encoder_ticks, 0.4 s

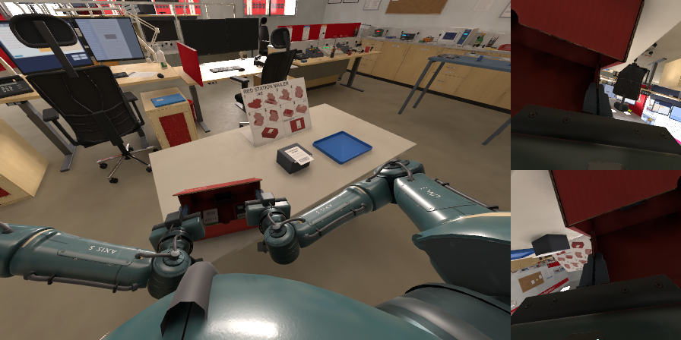R joints 62 39 -106 132 -15 -99 107, 431 -128 132, 92 -6 -38, 9 99 7, 2. L joints 77 29 -121 129 -6 -99 121, 436 98 128, 92 0 -38, -3 100 -7, 2. Torso joints 416. Base. Head -16 43. Camera 109 -23 549, 70 -20 -68, -27 -96 0
2758,2489,838,3549,1880,923,3271,2,2929,2381,673,3519,1985,920,3419,2,416,0,0,2048,1867,2537

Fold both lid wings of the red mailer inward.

2714,2472,781,3507,1737,895,3309,0,2874,2364,632,3489,1858,874,3447,0,415,0,0,2048,1868,2537
